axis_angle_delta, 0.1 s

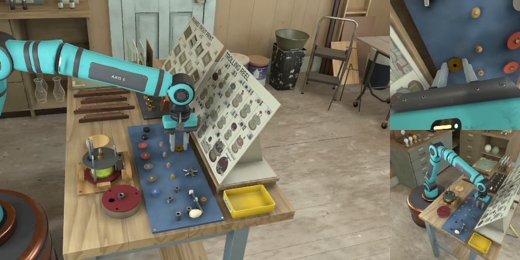R 705 -434 14, 0 0 -100, -92 38 0, 34. Camera 113 -1252 742, 53 65 -54, 80 -60 6

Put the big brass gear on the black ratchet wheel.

position: -0.8 0.1 2.4; rotation: 0.02 0.02 -1.00 3.0; gripper: 2.4
